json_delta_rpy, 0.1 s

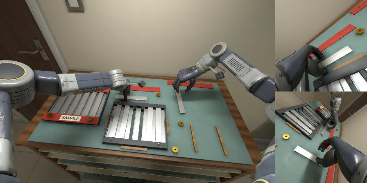R 580 -276 959, 0 0 -100, 11 99 0, 28, tips 15 25 124, 24 68 126, 7 68 125, -9 40 66, -21 39 60. L 623 15 899, -1 1 -100, -99 15 1, 37, tips 15 -21 124, 24 -72 126, 6 -72 126, -10 -40 65, -21 -39 60. Base. Camera 115 -7 1455, 69 -5 -72, -8 -100 0

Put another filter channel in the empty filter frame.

{"left": {"position": {"x": -0.6, "y": -0.2, "z": -3.8}}}
